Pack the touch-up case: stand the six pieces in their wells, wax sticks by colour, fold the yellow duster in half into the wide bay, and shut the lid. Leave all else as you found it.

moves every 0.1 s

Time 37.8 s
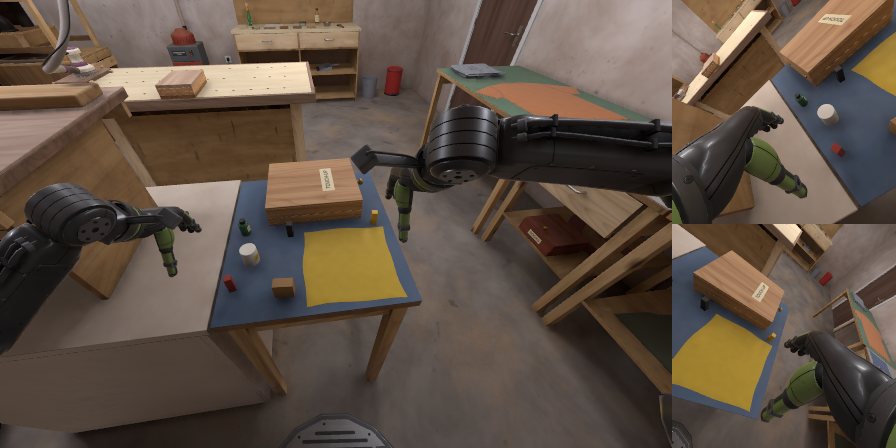C545 R528581338500600500498500600096t515488623i521606624m504606625r487607622l472604602e603533293 L416603334501600501502501400096t515512623i521394624m504394625r487393622l472396602e376589254

R501499499 L501499499
B500499501
B501495503
B501490506
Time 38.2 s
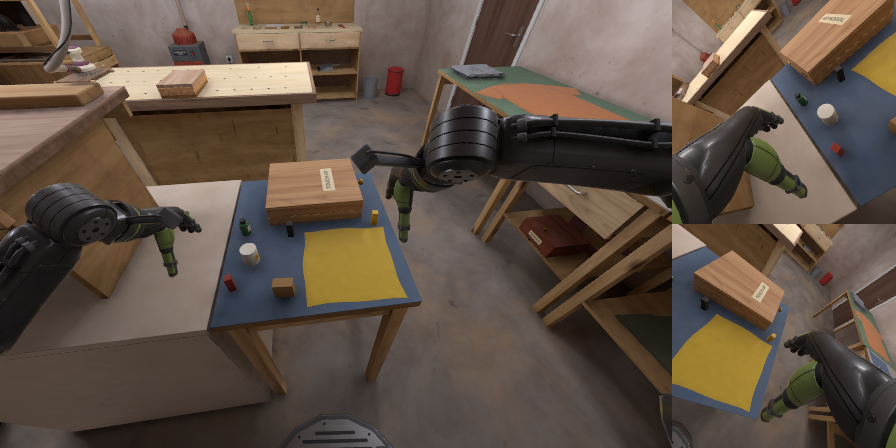C545 R528581338500600500498500600096t515488623i521606624m504606625r487607622l472604602e603533292 L417603334501600501502501400096t515512623i521394624m504394625r487393622l472396602e376589255

B502485509
B503480512
L502498499 B504475516
B504470519
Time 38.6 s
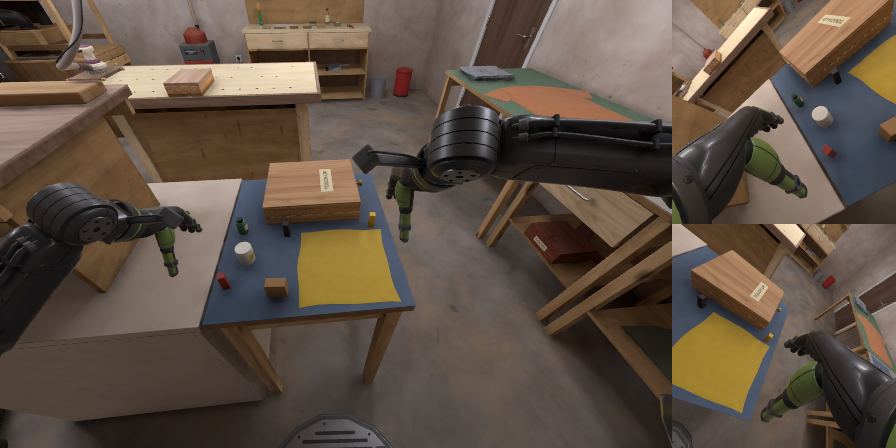C545 R528581338500600500498500600096t515488623i521606624m504606625r487607622l472604602e604533292 L417603334501600501502501400096t515512623i521394624m504394625r487393622l472396602e377589255

B505466521
B506462523
B507458526
B507454529
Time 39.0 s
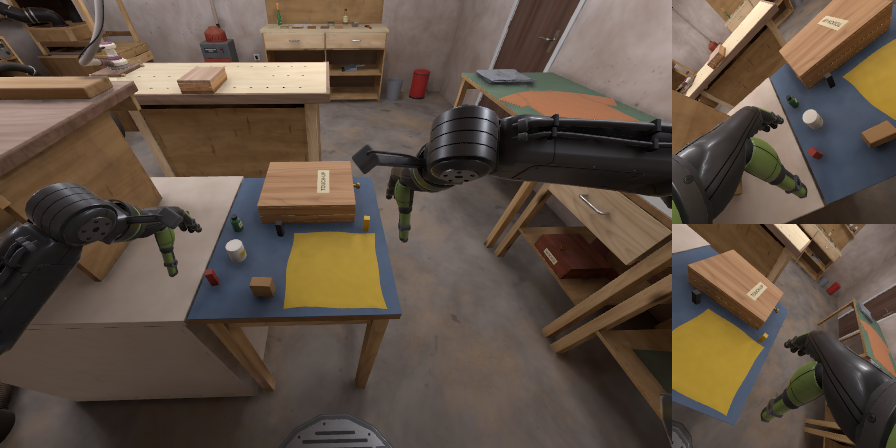C545 R528581338500600500498500600096t515488623i521606624m504606625r487607622l472604602e602533291 L417603334501600501502501400096t515512623i521394624m504394625r487393622l472396602e375589256

B508450531
B509447533
B509444535
B510441538
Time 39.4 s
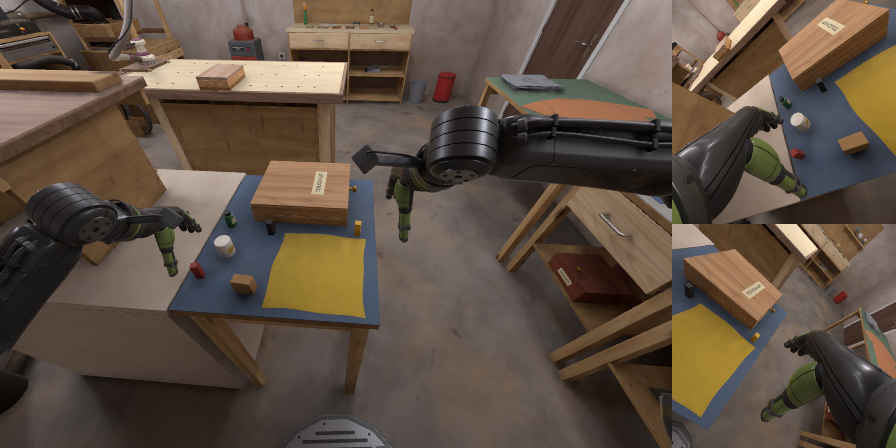C545 R528581338500600500498500600096t515488623i521606624m504606625r487607622l472604602e601533291 L417603334501600501502501400096t515512623i521394624m504394625r487393622l472396602e374589256

B510438539
B511435540
B511434541
B512432543
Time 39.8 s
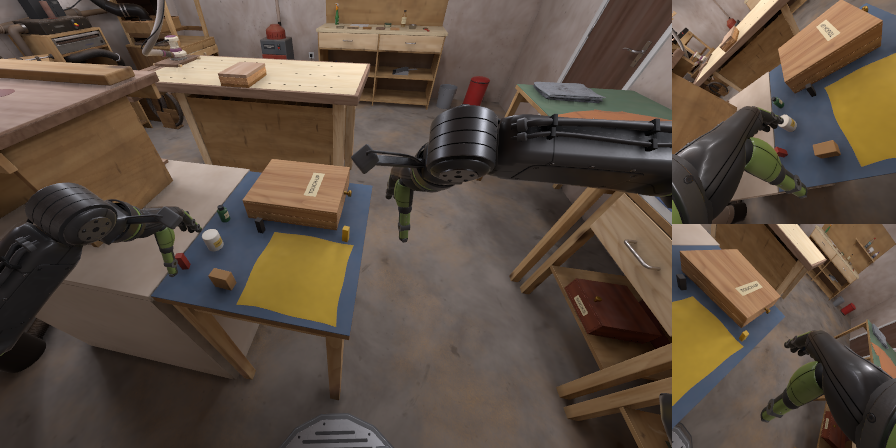C545 R528581338500600500498500600096t515488623i521606624m504606625r487607622l472604602e600533291 L417603334501600501502501400096t515512623i521394624m504394625r487393622l472396602e373589256

B512431544
B512429544
B512429544
B513429545
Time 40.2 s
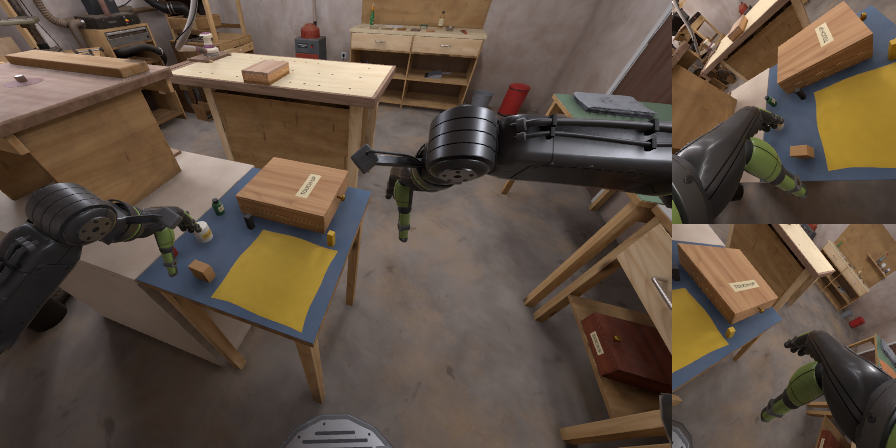C545 R528581338500600500498500600096t515488623i521606624m504606625r487607622l472604602e600533291 L416603334501600501502501400096t515512623i521394624m504394625r487393622l472396602e373589256

B513429545
B512429545
B512430544
B512430543
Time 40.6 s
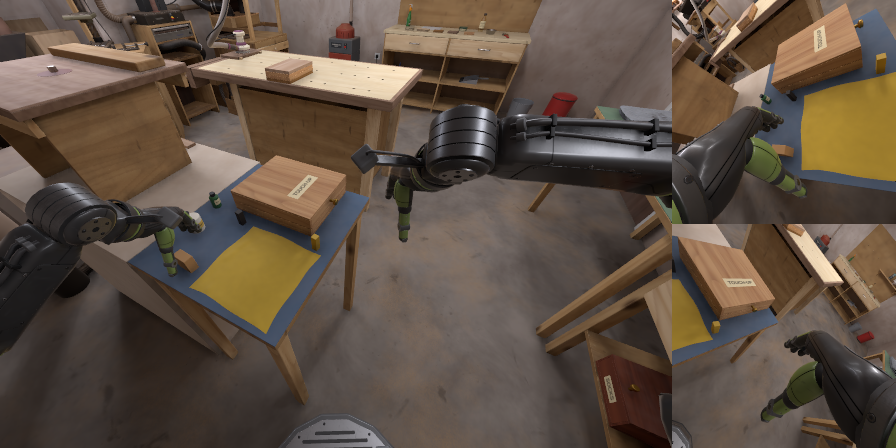C545 R528581338500600500498500600096t515488623i521606624m504606625r487607622l472604602e600533291 L416603334501600501502501400096t515512623i521394624m504394625r487393622l472396602e373589256

B512432542
B511433542
B511436540
B510438539
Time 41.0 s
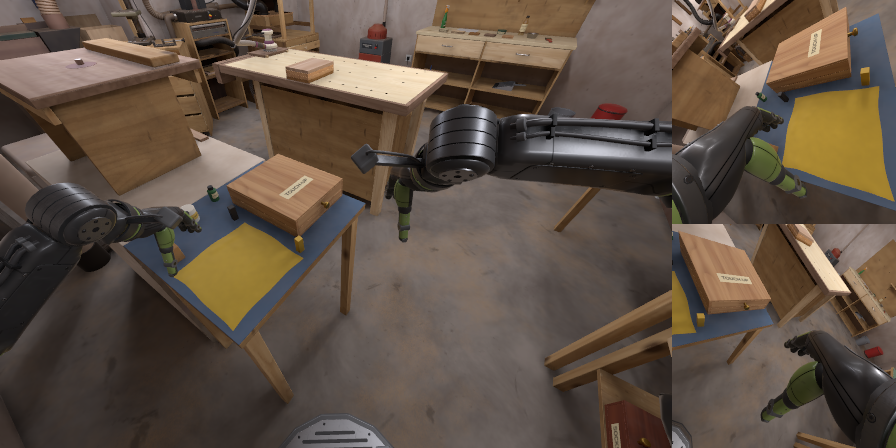C545 R527581338500600500498500600096t515488623i521606624m504606625r487607622l472604602e600533291 L416603334501600501502501400096t515512623i521394624m504394625r487393622l472396602e373589256

B510441537
B509443536
B509447533
B508450531
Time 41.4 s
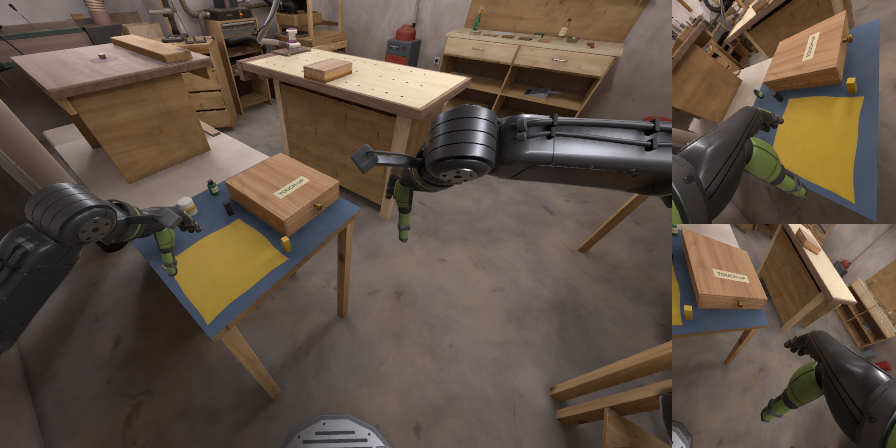C545 R527581338500600500498500600096t515488623i521606624m504606625r487607622l472604602e600533291 L416603334501600501502501400096t515512623i521394624m504394625r487393622l472396602e373589255

B507454529
B507458527
B506462524
B505466521
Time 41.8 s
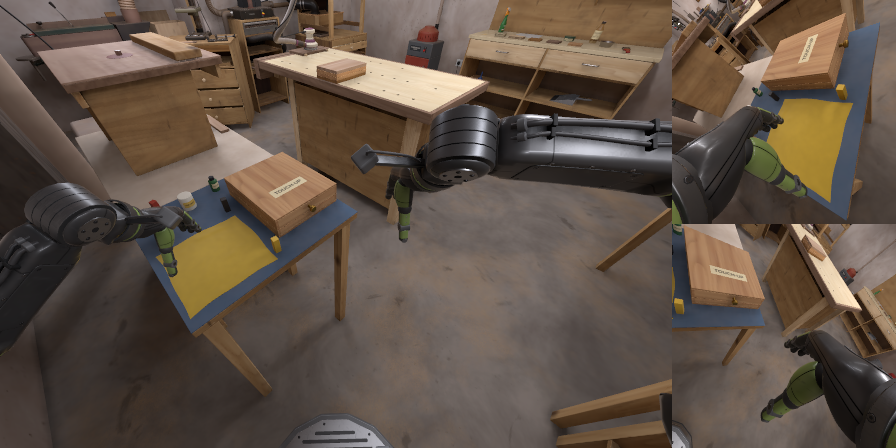C545 R527581338500600500498500600096t515488623i521606624m504606625r487607622l472604602e601533291 L416603334501600501502501400096t515512623i521394624m504394625r487393622l472396602e374589255

B504471518
B504476515
B503480512
B502485509
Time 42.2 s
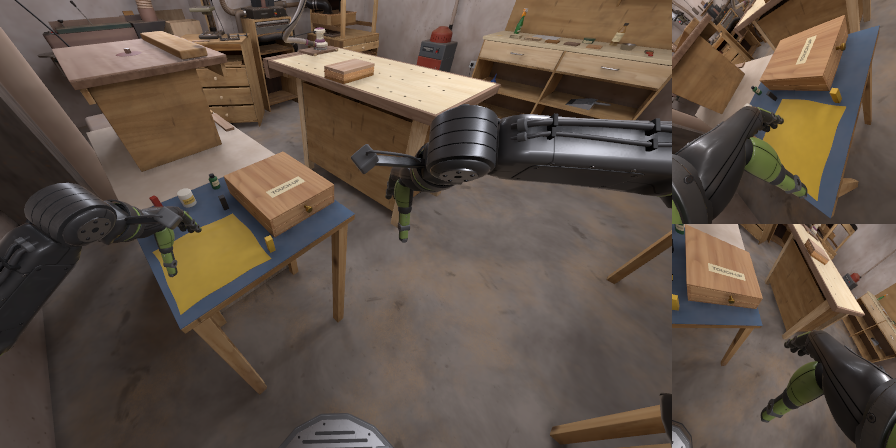C545 R527581338500600500498500600096t515488623i521606624m504606625r487607622l472604602e602533292 L416603334501600501502501400096t515512623i521394624m504394625r487393622l472396602e375589254

B501490506
B501495503
B502498503
B508499505
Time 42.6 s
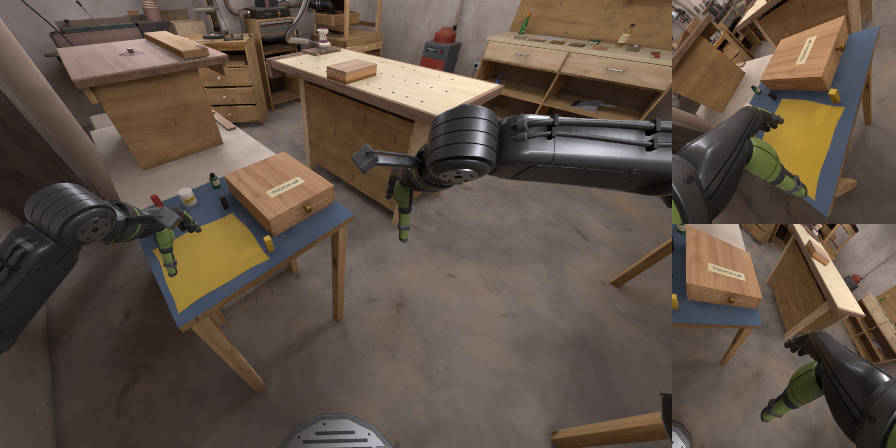C545 R528581338500600500498500600096t515488623i521606624m504606625r487607622l472604602e603533293 L416603334501600501502501400096t515512623i521394624m504394625r487393622l472396602e376589255

B516497510
B525494516
B533492521
B540491525
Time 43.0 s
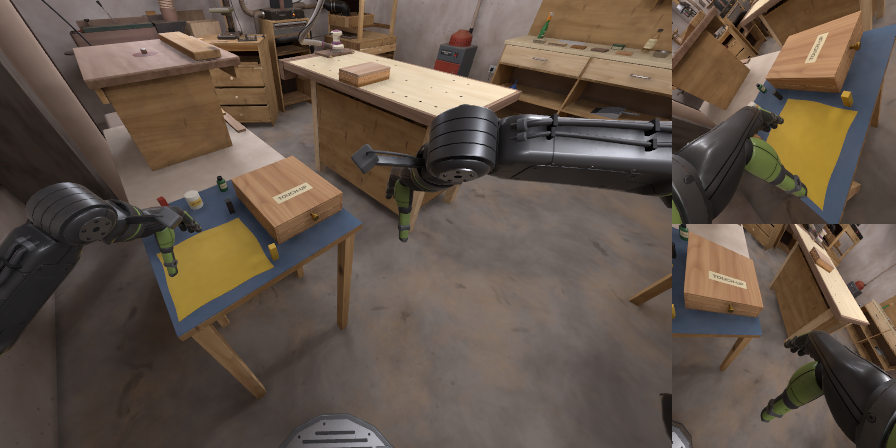C545 R528581338500600501498499600096t515488623i521606624m504606625r487607622l472604602e603533290 L417603335501600501502501400096t515512623i521394624m504394625r487393622l472396602e376589254

B546490528
B550489532
B554488535
B557488537
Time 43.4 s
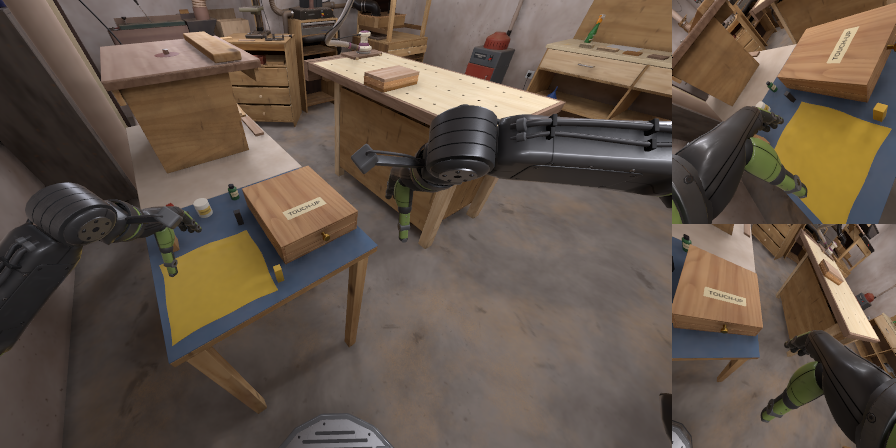C545 R528581338500600500498500600096t515488623i521606624m504606625r487607622l472604602e603533289 L416603335501600501502501400096t515512623i521394624m504394625r487393622l472396602e376589254

B559488537
B559488537
B558488537
B556488536
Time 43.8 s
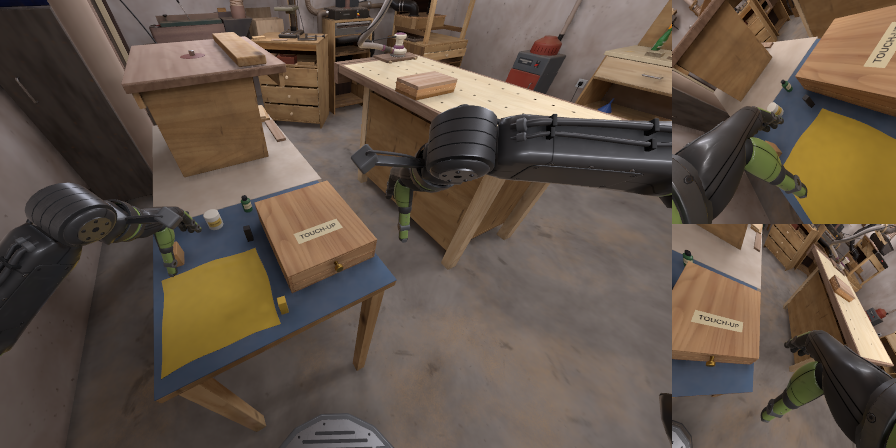C545 R527581338500600500498500600096t515488623i521606624m504606625r487607622l472604602e603533288 L416603334501600500502500400096t515512623i521394624m504394625r487393622l472396602e376589253

B553489534
B549490531
B544491527
B537492524
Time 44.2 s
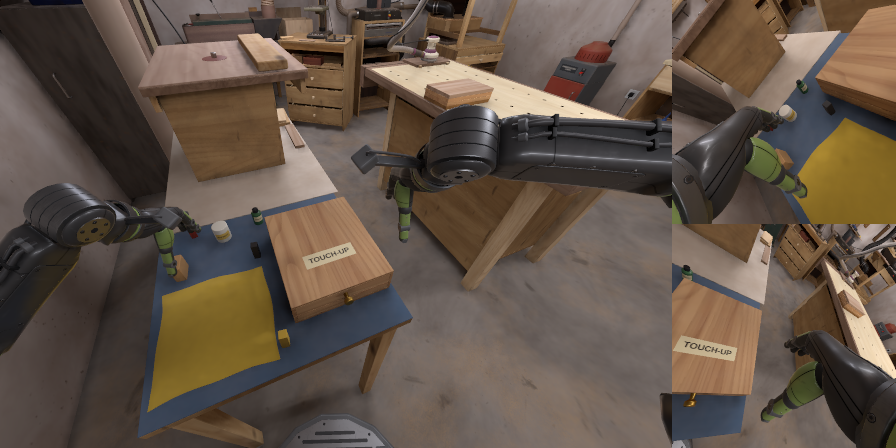C545 R528581337500600500498500600096t515488623i521606624m504606625r487607622l472604602e603532289 L416603334501600500502500400096t515512623i521394624m504394625r487393622l472396602e376589252

B529493519
B522494514
B515496509
hold
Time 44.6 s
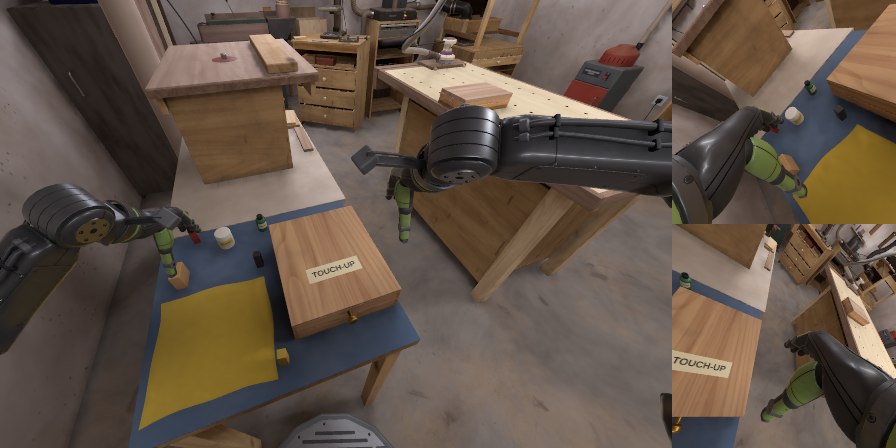C545 R527581337500600500498500600096t515488623i521606624m504606625r487607622l472604602e603532291 L416603333501600500502500400096t515512623i521394624m504394625r487393622l472396602e375589253

hold
hold
hold
hold
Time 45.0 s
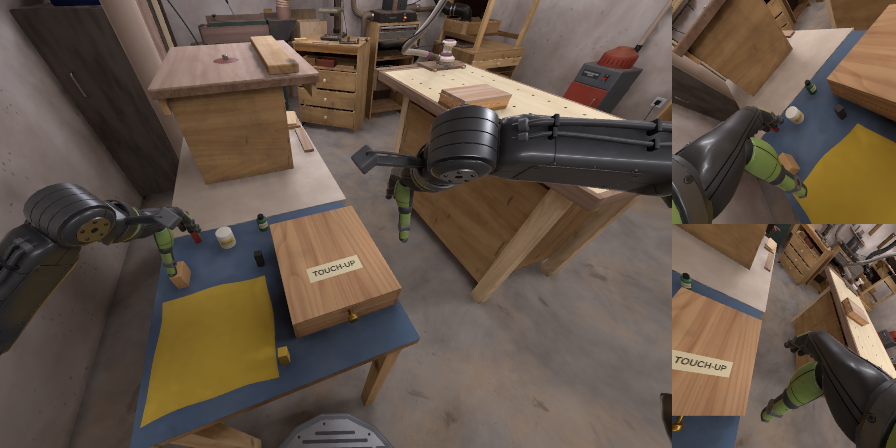C545 R528581338500600500498500600096t515488623i521606624m504606625r487607622l472604602e603533293 L416603334501600501502501400096t515512623i521394624m504394625r487393622l472396602e376589255

hold
hold
hold
hold
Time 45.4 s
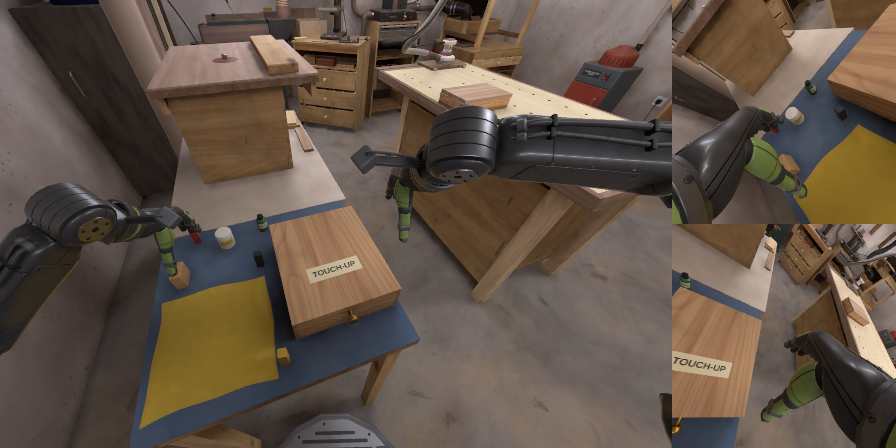C545 R528581338500600500498500600096t515488623i521606624m504606625r487607622l472604602e603533292 L416603334501600501502500400096t515512623i521394624m504394625r487393622l472396602e376589254

hold
hold
Li499500500m500505500r500501500
Li497500500m500529496r500518501l500505503
Li495500500m501553477r501547490l503533506
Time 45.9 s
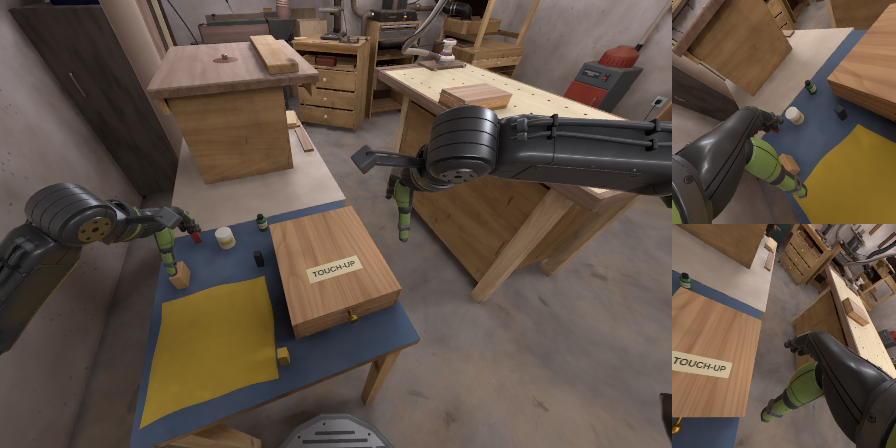C545 R528581338500600500498500600096t515488623i521606624m504606625r487607622l472604602e603533293 L416603334501600501502500400096t515512623i520394624m504403625r487398622l472397603e376589254

Li495500500m502553460r502563461l507560489
Lm502531455r502544450l507557460
Lm501511471r501518457l502530454
Lm500501489r501502480l501506472
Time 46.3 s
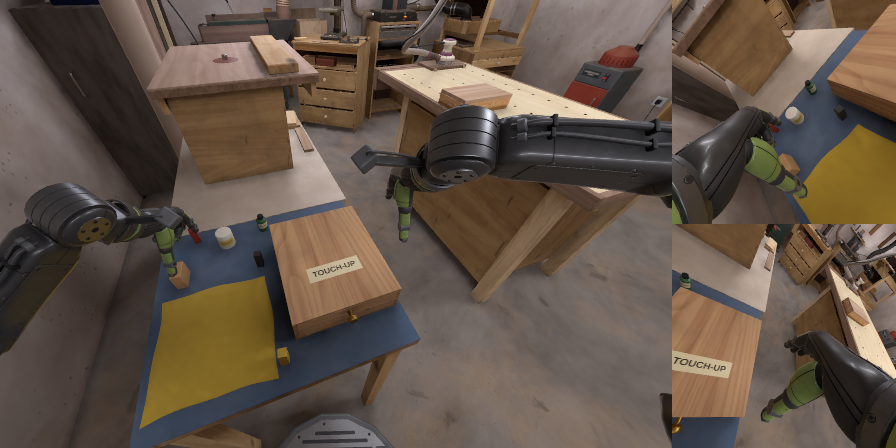C545 R528581338500600500498500600096t515488623i521606624m504606625r487607622l472604602e603533293 L416603334501600501502501400072t515512623i515395624m506455581r489459579l478461580e376589254

Lm500501497l501500492
Lr500500498l501500498
Ll501500498
Lr500500499
Ll500500498
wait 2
Ll500499499
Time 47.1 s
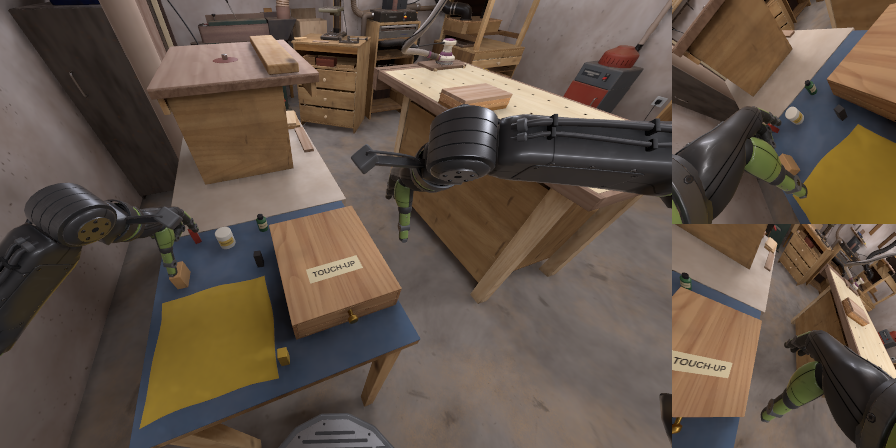C545 R528581338500600500498500600096t515488623i521606624m504606625r487607622l472604602e603533293 L416603334501600501502501400072t515512623i515395624m506457575r490460566l478461560e376589254

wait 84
L504499499
L510498500500500499500e502499506
L518498500500501498500e503498510
L526498500500501497500e503497513
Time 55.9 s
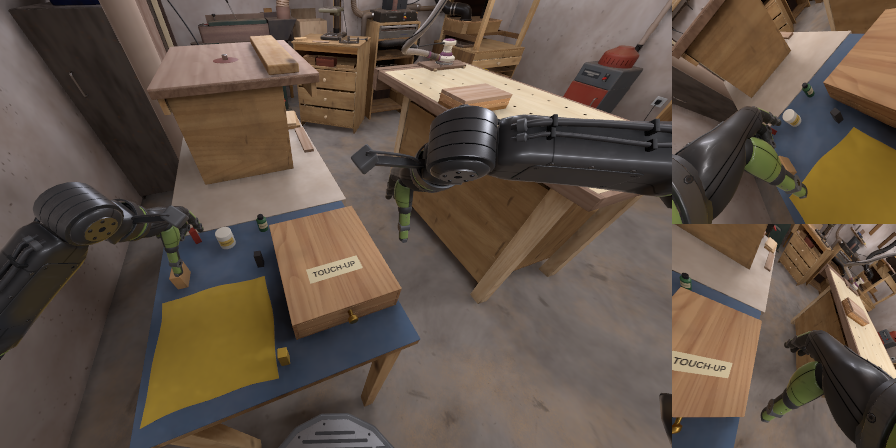C545 R528581338500600500498500600096t515488623i521606624m504606625r487607622l472604602e603533293 L420603334502600500501500400072t515512623i515395624m506457575r490460566l478461560e377589257

L532497498500501497500e505496517
L536496497500501497500e506494520
L539496496e506491523
L541496493499501498500e507489525
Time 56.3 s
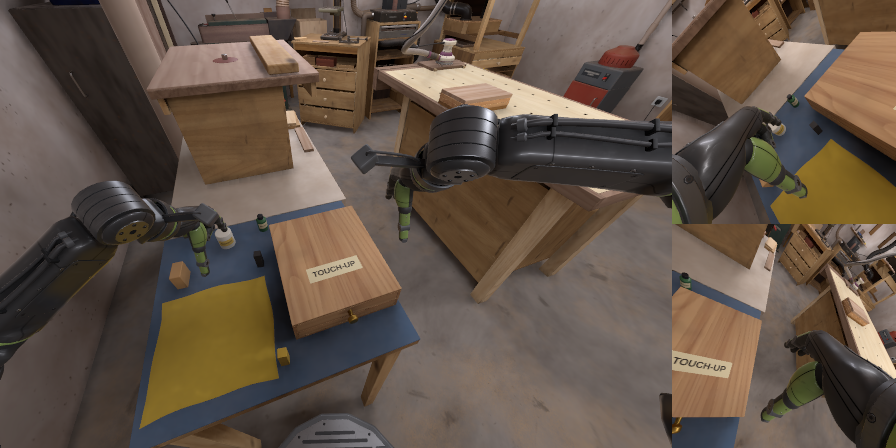C545 R528581338500600500498500600096t515488623i521606624m504606625r487607622l472604602e603533293 L436602334506600500500500400072t515512623i515395624m506457575r490460566l478461560e379586265

L540496491e507487525
L538497489500501499500e507484524
L534498487e508482523
L529499486500500501500e507481522
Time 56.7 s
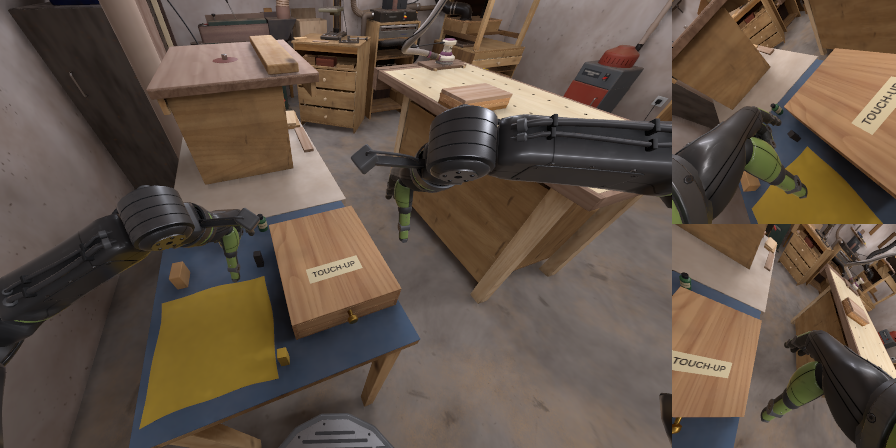C545 R528581338500600500498500600096t515488623i521606624m504606625r487607622l472604602e603533292 L452601329507600499499499400072t515512623i515395624m506457575r490460566l478461560e382580275

L524500486500500502500e507480520
L519501487500499502500e507479518
L515501488500499502500e506480515
L510501489501499503500e504482512
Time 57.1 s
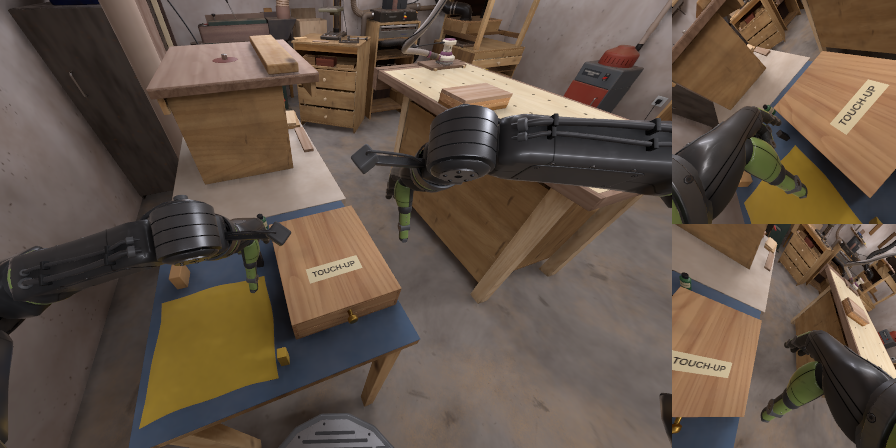C545 R528581338500600500498500600096t515488623i521606624m504606625r487607622l472604602e603533292 L460602324504600499500499400072t515512623i515395624m506457575r490460566l478461560e385571283

L506500491501499502500e503485508
L503501493500499502500e502489506
L502500495500499501500e502493504
Le501497502
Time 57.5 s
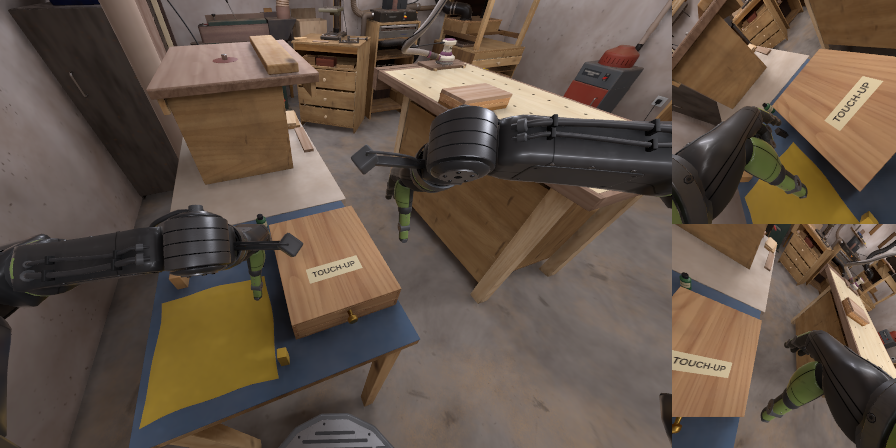C545 R528581338500600500498500600096t515488623i521606624m504606625r487607622l472604602e603533292 L462603321501600500502500400072t515512623i515395624m506457575r490460566l478461560e386566286

hold
hold
hold
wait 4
L500498498
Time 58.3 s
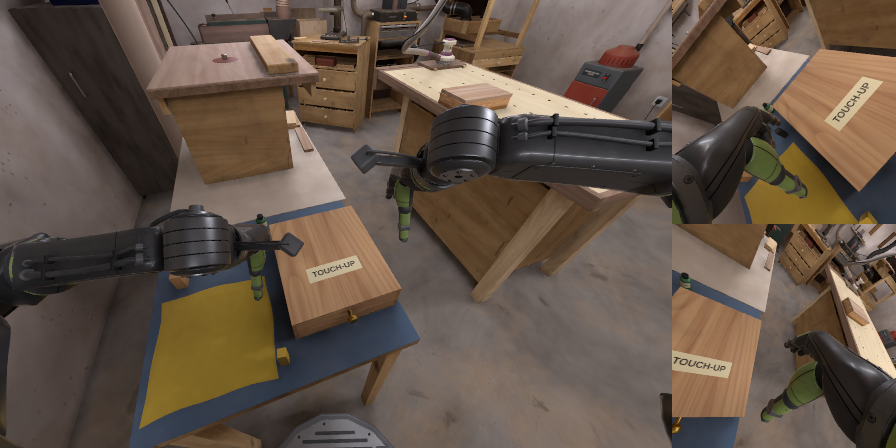C545 R528581338500600500498500600096t515488623i521606624m504606625r487607622l472604602e603533292 L462603321501600500502500400072t515512623i515395624m506457575r490460566l478461560e386565286

hold
L500499499
hold
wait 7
R506490503 L507495497501502500500t500492502i500510502
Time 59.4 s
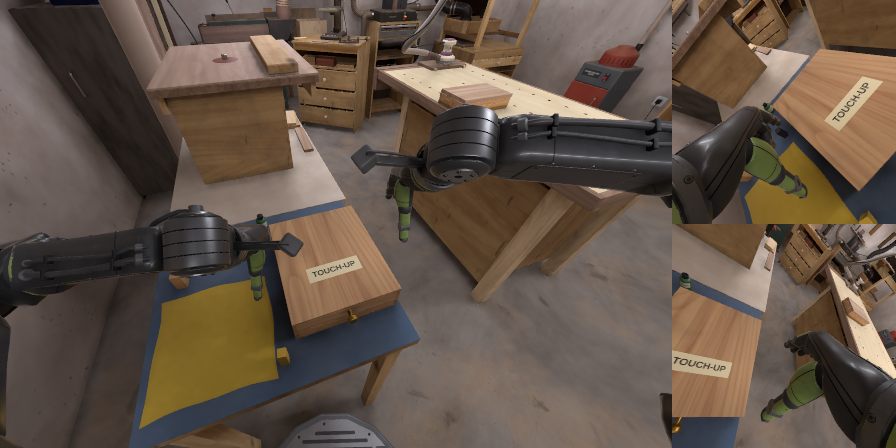C545 R528581338500600500498500600096t515488623i521606624m504606625r487607622l472604602e603533292 L462602321501600500502500400071t515512623i515395624m506457575r490460566l478461560e386565286

R514481509 L515494495501505498500t500488502
R528482518 L526502492501513495500t500492501i500509501
R538488524500499499500 L534512490501522492500t500496500i500505500
R536493522 L539519488501526490500t500498500
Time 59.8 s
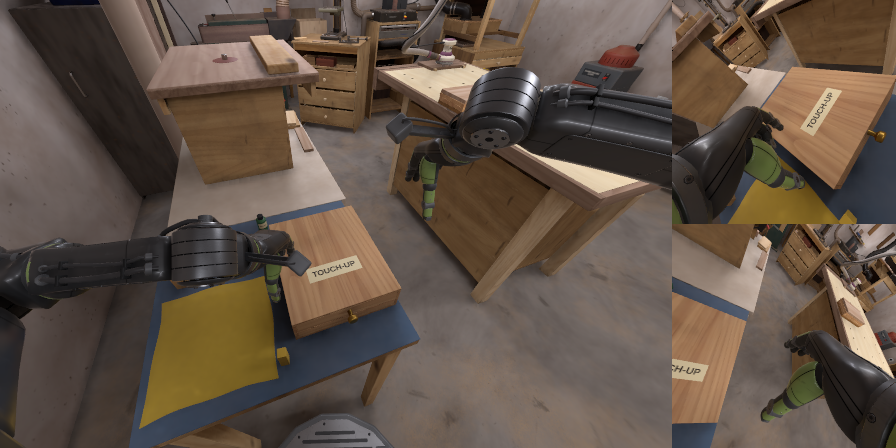C545 R540574346501600500497500600096t515488623i521606624m504606625r487607622l472604602e608533287 L474605318509600501478503402055t515502625i515407625m506457575r490460566l478461560e388568288

R526496516 L541521487503525489500t500499500i499500500
R513498508 L541520486506523488500t500493501i500507501m500500499r500500499l501500499e504523495
L541519484509521486500t500498500i500501500r500500499l501500500e504525493
L540518483513519485500t500494501i501507501l500500499
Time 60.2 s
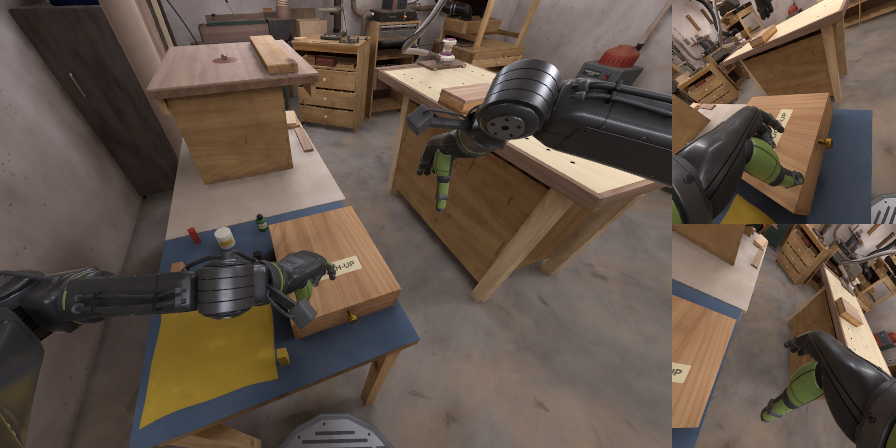C545 R545574349501600500497500600096t515488623i521606624m504606625r487607622l472604602e611535285 L493614312528596504450518416049t515498625i515410626m506457574r490460566l479461559e390578285

L537517483517518484500t500486500i501515500m500500497r500500497l500500498
L530516484521515484500t500500499i500501500m500499500r500500501l500501500
L521516484524510486500t500494500i500505500m500500499r500500499l500500499
L510518486527502491500t500509499i500488499m500500502r500500502l500500501
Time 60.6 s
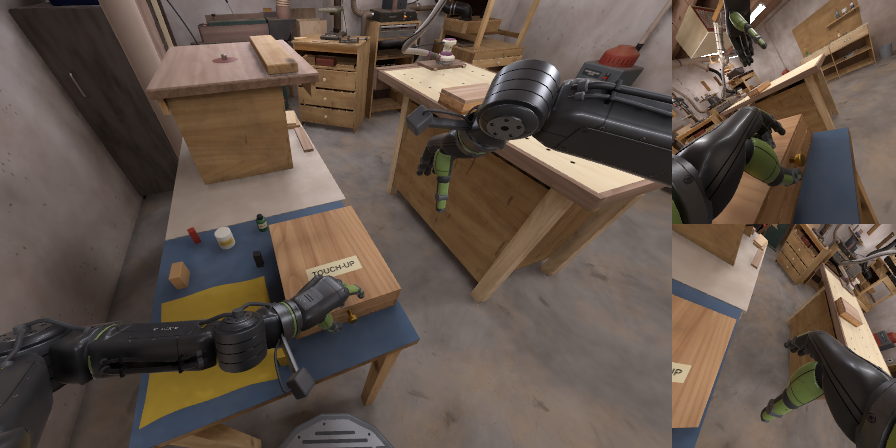C545 R545574349501600500497500600096t515488623i521606624m504606625r487607622l472604602e611535285 L505621307548584526443553438039t515491625i515417626m506456573r490460565l479461558e391595275

L502519489527496496500i500491499
L503517496518495499500
L506513504509497499500
L506507506
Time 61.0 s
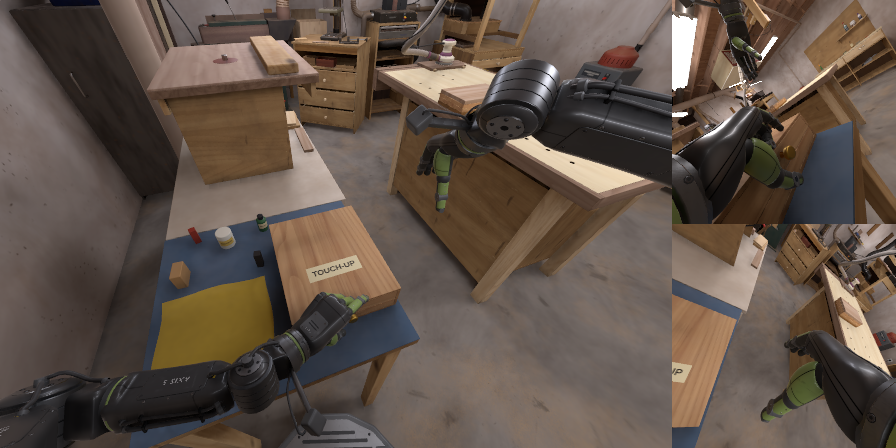C545 R545574350501600500497500600096t515488623i521606624m504606625r487607622l472604602e611535285 L507627308548574547447567448051t515498625i515408625m506457574r490460566l478461559e394609261

hold
L500499500500500500500
hold
hold
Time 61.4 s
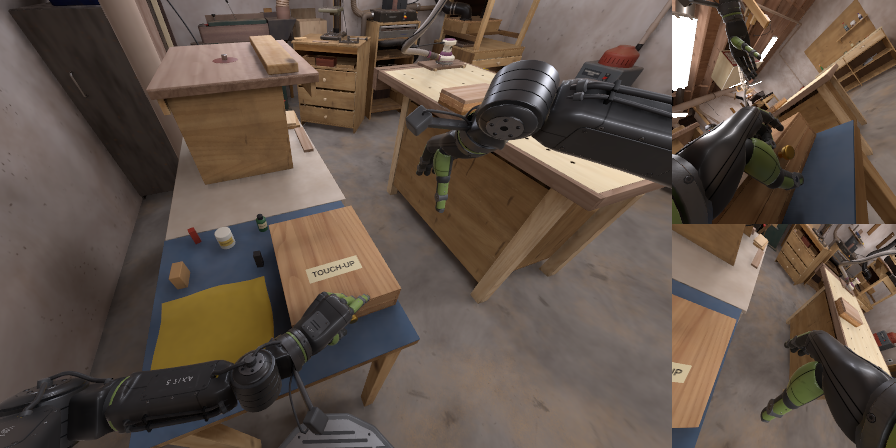C545 R545574350501600500497500600096t515488623i521606624m504606625r487607622l472604602e611535285 L507627308548574547447567448051t515498624i515408625m506457574r490460566l478461559e395610261

hold
R499498499
R499498498
R499498498
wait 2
L505499505e505499510
